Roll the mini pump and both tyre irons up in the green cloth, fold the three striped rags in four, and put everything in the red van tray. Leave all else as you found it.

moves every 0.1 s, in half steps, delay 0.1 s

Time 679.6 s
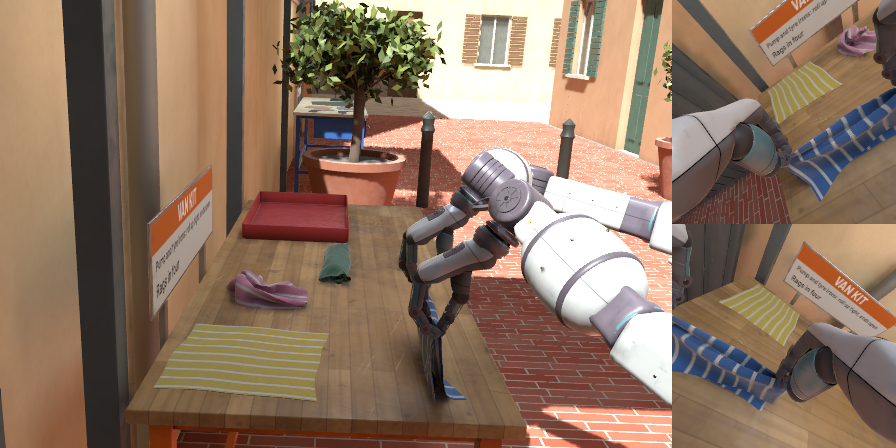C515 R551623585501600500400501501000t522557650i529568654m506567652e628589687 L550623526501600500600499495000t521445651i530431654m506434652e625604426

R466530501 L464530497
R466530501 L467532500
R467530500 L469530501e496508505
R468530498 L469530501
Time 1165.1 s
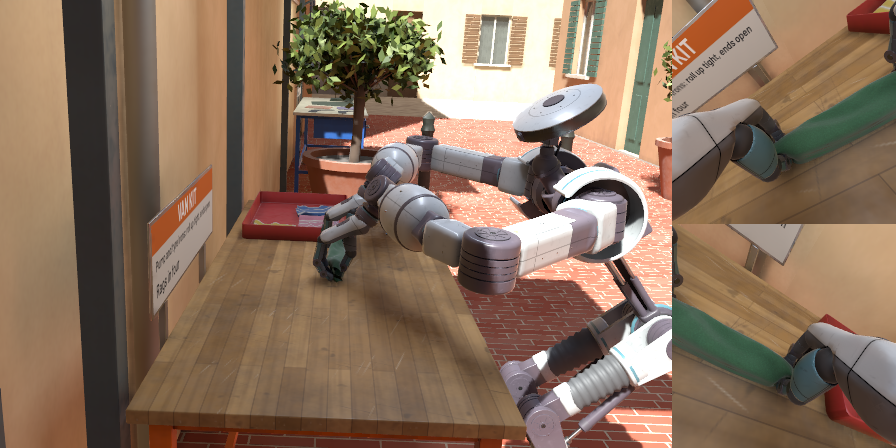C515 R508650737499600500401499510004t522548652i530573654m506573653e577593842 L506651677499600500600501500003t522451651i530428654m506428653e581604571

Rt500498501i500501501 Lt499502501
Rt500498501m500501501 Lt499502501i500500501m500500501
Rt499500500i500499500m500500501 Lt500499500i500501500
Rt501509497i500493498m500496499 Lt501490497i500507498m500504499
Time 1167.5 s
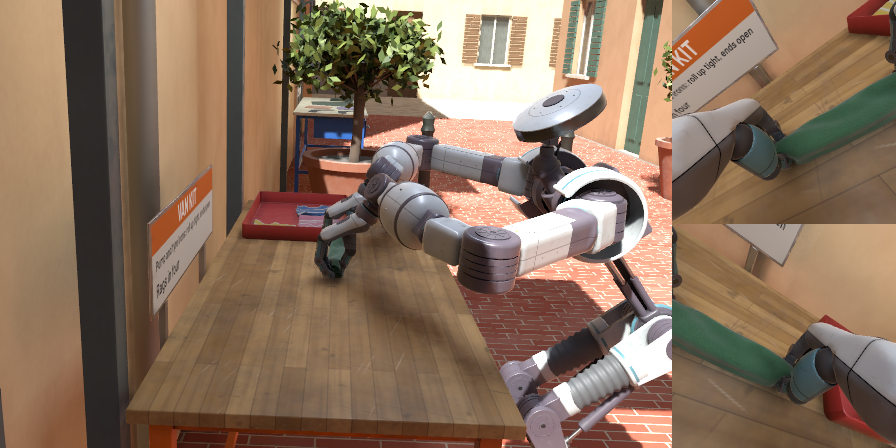C515 R508649737499600500401499510000t522550652i529571654m506569653e577592842 L506649677499600500600501500000t522450651i530429654m506433653e581603571

R498488499 L500488500
R500486500 L500488500
R500486500499498502500 L500488500
R500486500 L502486501500500503500
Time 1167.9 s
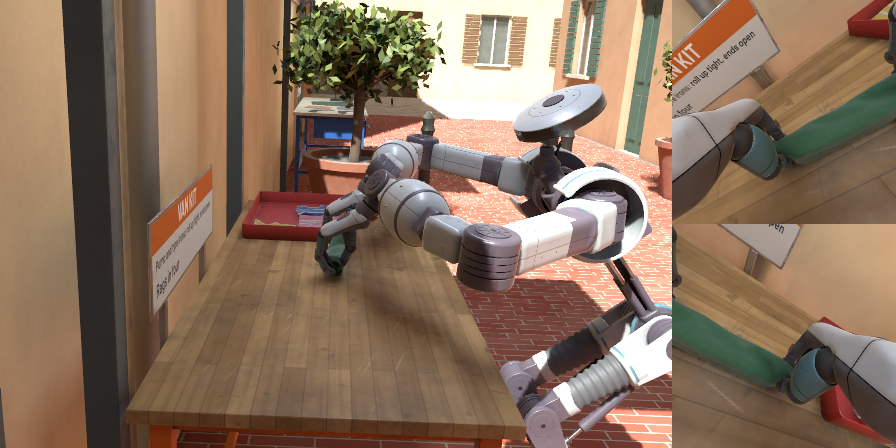C515 R508646737499600500400499510000t522550652i529571654m506569653e577591843 L506646677499600500600501500000t522449651i530429654m506433653e581602571

R500486500500498503500 L502486501
R500484500500498503500e503490502 L500484500500500503500
R500484500500498503500e505484504 L500484500
R500484500500498503500e503492502 L502482501499500502500
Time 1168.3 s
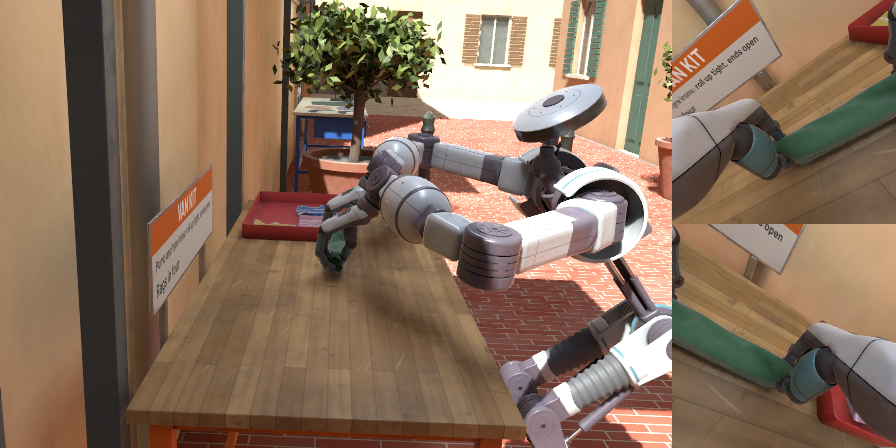C515 R507643737497600500400497508000t522550652i529571654m506569653e578589843 L506643677497600500600503500000t522449651i530429654m506433653e581601571

R500482500e502496501 L502482501499500502500
R500482500499498502500e503494502 L502482501500500503500
R498480499500496503500e505488504 L500480500500500503500
R498480499 L503480500500500503500
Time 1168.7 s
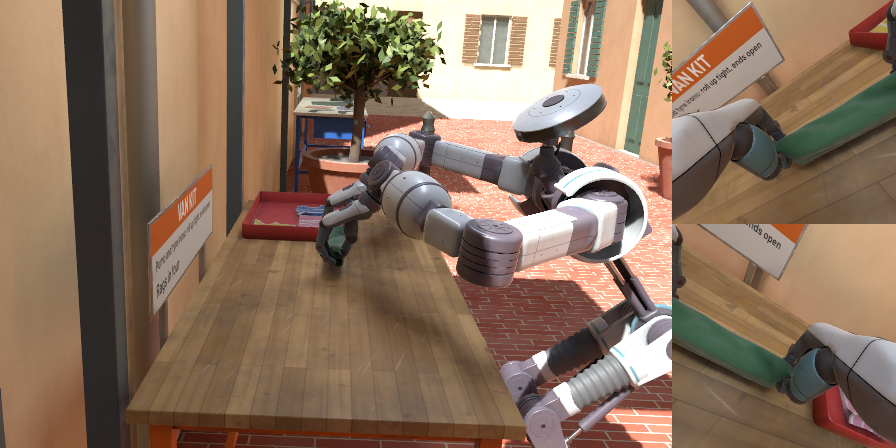C515 R507639737495600500400495507000t522550652i529571654m506569653e578588844 L506639677495600500600505500000t522449651i530429654m506433653e581600571

R498478499500498503500 L502478501
R498482499 L502482501499500502500
R497482500 L500482500
R499486502499498502500 L500486500
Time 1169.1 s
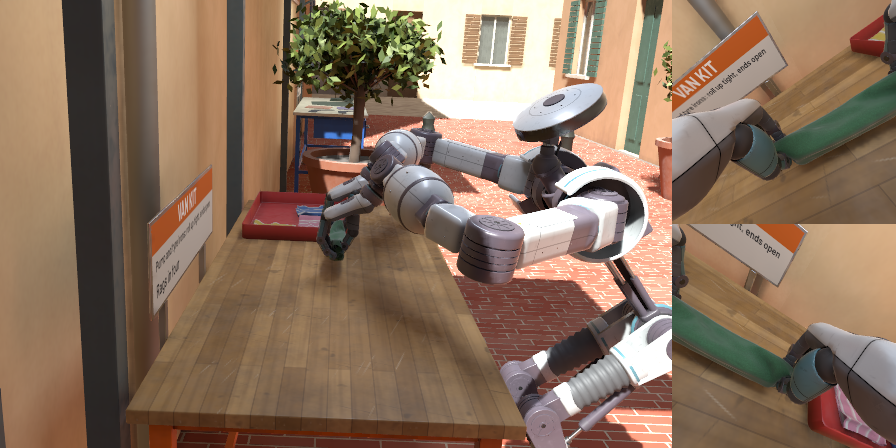C515 R507635736494600500400494505000t522550652i529571654m506569653e579586843 L506635677494600499600506500000t522449651i530429654m506433653e581598571

R500492500 L500492500502500501500
R500498500500500500500
hold
hold
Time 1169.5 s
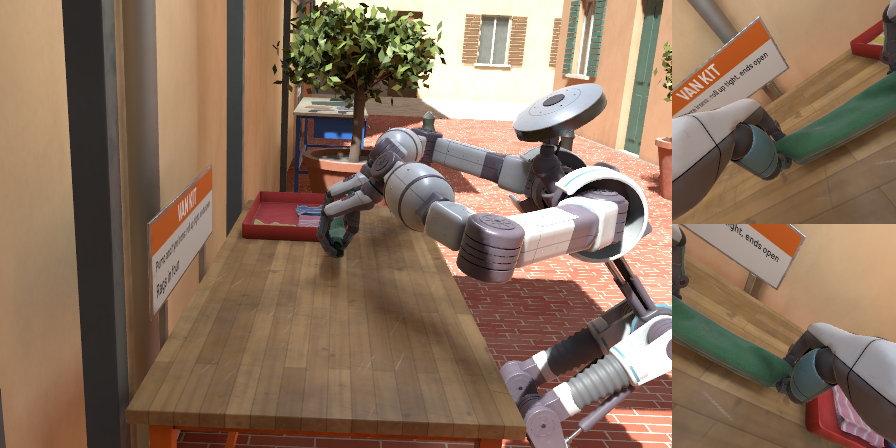C515 R507634737493600500400493505000t522550652i529571654m506569653e579586844 L506634677493600500600507500000t522449651i530429654m506433653e581598571

R498492499 L497494500
R496486499 L497486500
R492478501500500503500 L493478499499500502500e496482505
R488474499 L487474500500500503500
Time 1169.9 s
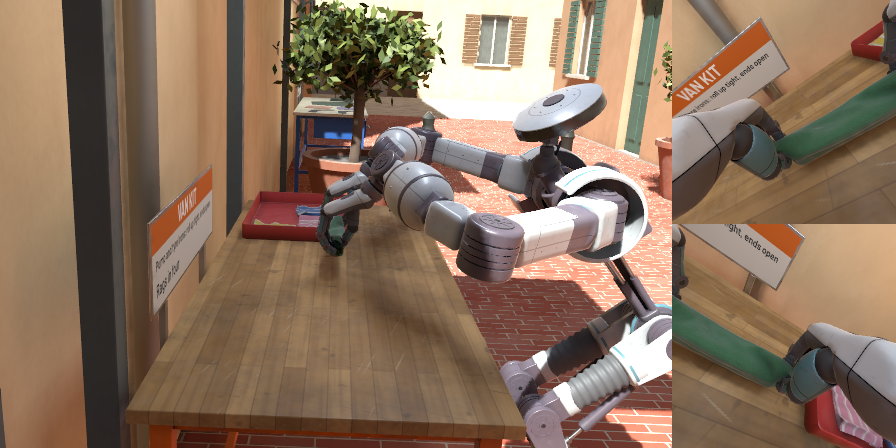C515 R506632737493600500400493505000t522550652i529571654m506569653e579585843 L506632677493600500600507500000t522449651i530429654m506433653e581596571

R486472499 L484472500
R483474499500500503500e498486496 L484472500500500503500
R480476500e496484492 L482474501
R479476501 L479478501
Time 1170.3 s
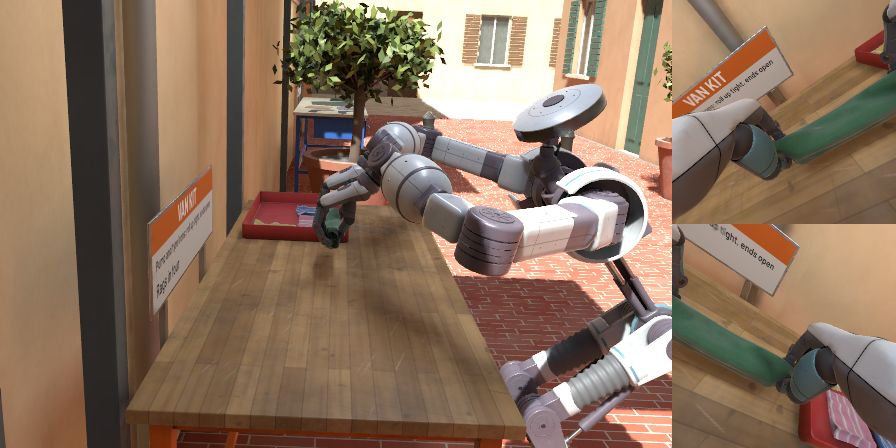C515 R502626736491600500401491505000t522550652i529571654m506569653e578582842 L502626677491600500600509501000t522449651i530429654m506433653e580593573

R477478500 L477480500500500503500
R474482500500500503500 L477482500
R473484499 L476484499
R470486499 L472486501
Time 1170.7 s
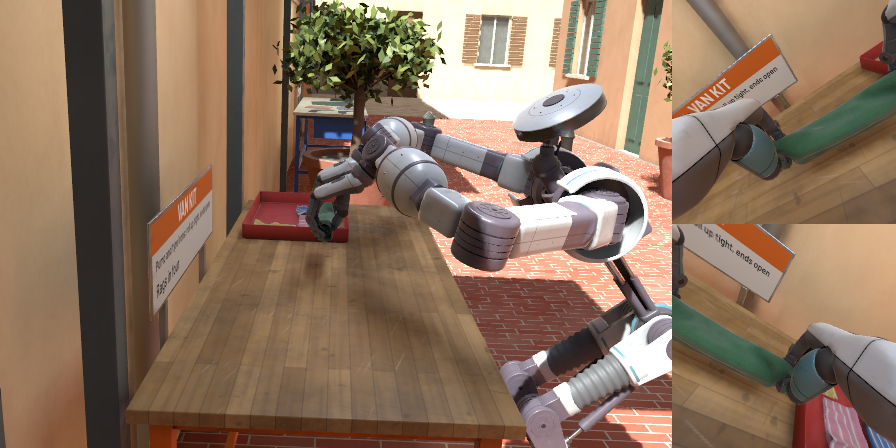C515 R497621737490600501401490505000t522550652i529571654m506569653e576581840 L497622677490599500599510501000t522449651i530429654m506433653e578592575

R467488500499500502500 L466488501
R462490500e490494490 L462488500
R454490500e487492484 L457488499
R453488498e485494480 L454488500e486490517
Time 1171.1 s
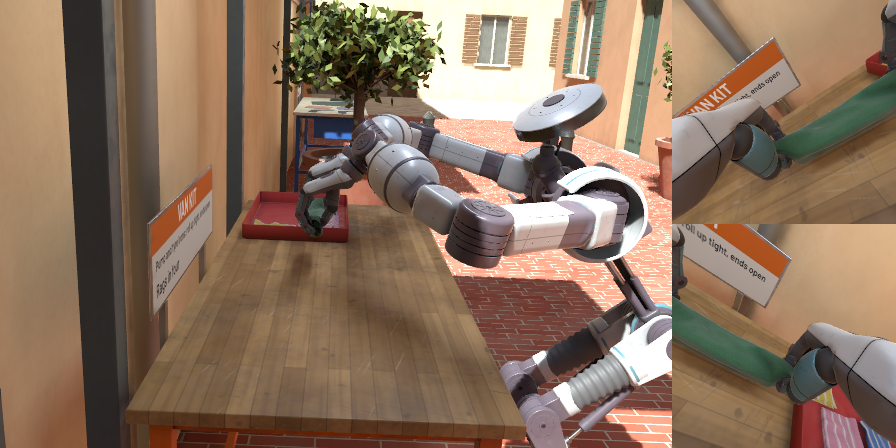C515 R489619737490599500401490505000t522550652i529571654m506569653e574580837 L489619677490600500600510500000t522449651i530429654m506433653e575592578

R453490498e485496480 L452490500e485490519
R452490500 L452490500
R452492500 L454492500
R454492500 L457494499
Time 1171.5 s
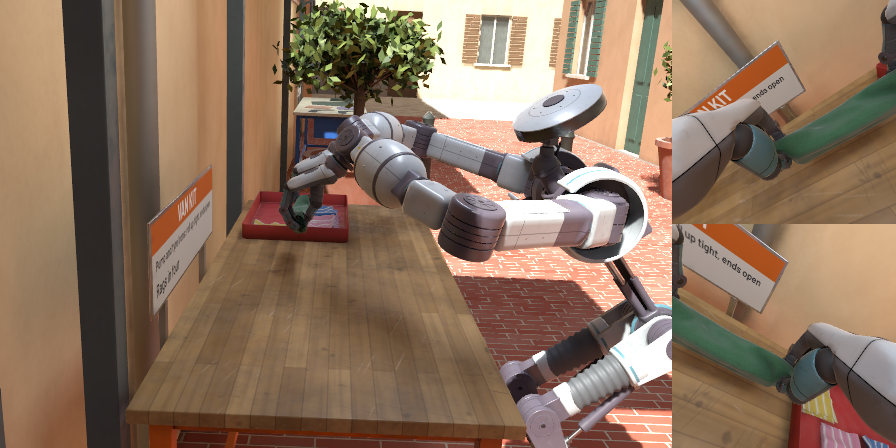C515 R478617736490599500401490505000t522550652i529571654m506569653e570580832 L478617677490600500600510500000t522449651i530429654m506433653e572590583

R462496500 L463496499
R468498498 L467498500
R473498499e493496489 L472498501
R476498501 L474498500
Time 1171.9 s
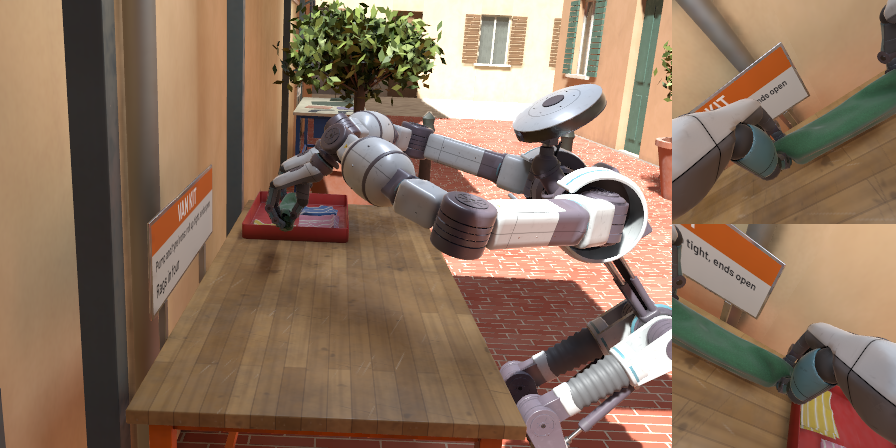C515 R470616736490599500401490505000t522550652i529571654m506569653e568580829 L470616677490600500600510500000t522449651i530429654m506433653e569591586

R479498501 L479498501
R480500500 L482498501e495492509
R486500499 L486500499
R491498498 L491498498
